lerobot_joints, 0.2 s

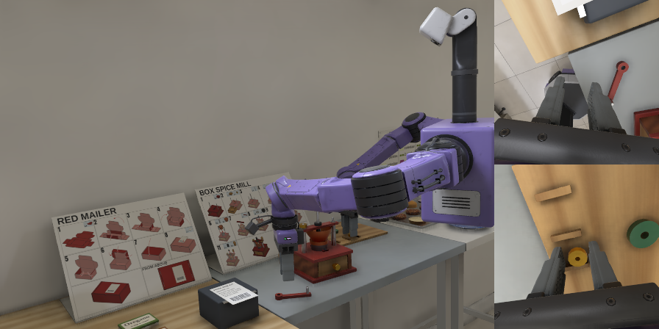R joints 104 49 49 102 74 69 -30, 484 -253 32, 0 -1 -100, 87 -49 0, 34. L joints 85 86 84 118 -66 -97 -81, 414 378 113, 0 0 -100, 60 -80 0, 34. Torso joints 830. Base. Camera -137 1360 568, 55 -82 -15, -84 -54 -7
{"right_j1.pos": 103.7, "right_j2.pos": 48.9, "right_j3.pos": 48.8, "right_j4.pos": 102.5, "right_j5.pos": 73.8, "right_j6.pos": 68.7, "right_j7.pos": -29.6, "right_grip.pos": 36, "left_j1.pos": 85.3, "left_j2.pos": 85.6, "left_j3.pos": 84.0, "left_j4.pos": 118.2, "left_j5.pos": -66.2, "left_j6.pos": -96.7, "left_j7.pos": -81.0, "left_grip.pos": 36, "t1.pos": 829.7, "forward.pos": 0.0, "left.pos": 0.0, "turn_left.pos": 0.0}

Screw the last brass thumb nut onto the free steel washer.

{"right_j1.pos": 103.0, "right_j2.pos": 48.8, "right_j3.pos": 48.7, "right_j4.pos": 102.3, "right_j5.pos": 73.6, "right_j6.pos": 67.8, "right_j7.pos": -29.1, "right_grip.pos": 36, "left_j1.pos": 85.3, "left_j2.pos": 85.7, "left_j3.pos": 84.0, "left_j4.pos": 118.3, "left_j5.pos": -66.2, "left_j6.pos": -96.7, "left_j7.pos": -81.0, "left_grip.pos": 36, "t1.pos": 829.7, "forward.pos": 0.0, "left.pos": 0.0, "turn_left.pos": 0.0}
